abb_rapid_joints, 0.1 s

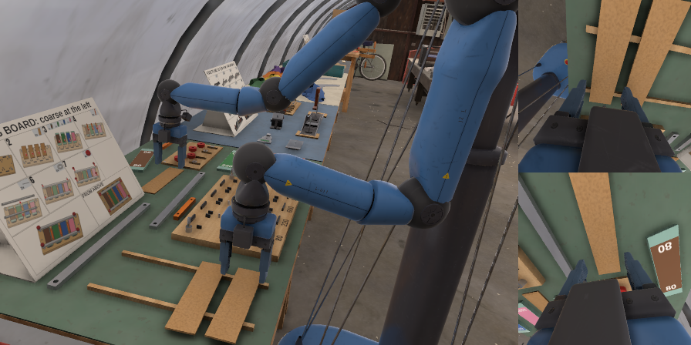R joints 17 33 57 0 -91 -85, 605 -372 47, 0 0 -100, 93 -36 0, 70. L joints -3 -4 111 0 -107 73, 404 201 56, 0 0 -100, 94 -33 0, 66. Torso joints 724. Base. Camera 481 842 530, -13 -92 -38, -99 10 9
T_ROB_R: MoveAbsJ [16.5,33.4,57.2,-0.1,-90.7,-85.1], vmax, fine, tool0;
T_ROB_R: g_MoveTo 70.0;
T_ROB_L: MoveAbsJ [-2.6,-4.5,111.3,0.1,-106.7,73.0], vmax, fine, tool0;
T_ROB_L: g_MoveTo 66.0;
Set_torso [723.6];
Set_base [0.0,0.0,0.0];

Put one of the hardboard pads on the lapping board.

T_ROB_R: MoveAbsJ [16.5,33.4,57.1,-0.1,-90.7,-85.0], vmax, fine, tool0;
T_ROB_L: MoveAbsJ [1.5,-3.4,108.9,0.1,-105.4,68.9], vmax, fine, tool0;
Set_base [0.0,0.1,0.0];
